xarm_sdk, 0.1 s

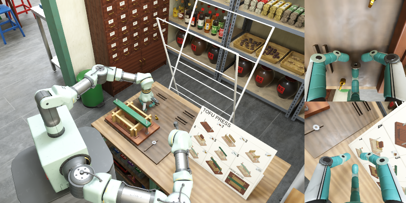R 572 -165 164, 45 34 -83, 67 -74 5, 29, tips 0 -22 146, 19 11 147, -19 11 147. L 607 290 13, 0 0 -100, -70 -72 0, 33, tips 0 24 132, 21 -12 132, -21 -12 132. Base. Camera 17 -775 1243, 37 62 -69, 86 -51 1
right.set_servo_cartesian([571.5, -165.4, 164.3, 176.4, -34.1, 44.0])
right.set_gripper_position(171)
right.move_thumb(0.0, -22.4, 146.4)
right.move_index(19.5, 11.1, 146.8)
right.move_middle(-19.4, 10.8, 146.7)
left.set_servo_cartesian([606.7, 289.8, 13.0, -179.9, -0.1, -44.1])
left.set_gripper_position(196)
left.move_thumb(0.0, 24.3, 132.2)
left.move_index(20.9, -12.4, 132.4)
left.move_middle(-21.3, -12.2, 132.2)
base.move(0.0, 0.0, 0.0)

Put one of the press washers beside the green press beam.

right.set_servo_cartesian([571.7, -165.7, 164.1, 176.5, -34.2, 44.0])
right.move_index(19.8, 10.7, 146.2)
right.move_middle(-19.3, 10.3, 146.5)
left.set_servo_cartesian([607.2, 288.0, 15.6, -180.0, -0.1, -44.0])
left.set_gripper_position(198)
left.move_thumb(0.0, 24.5, 132.2)
left.move_index(21.1, -12.6, 132.5)
left.move_middle(-21.5, -12.5, 132.3)
base.move(0.1, -0.1, 0.0)
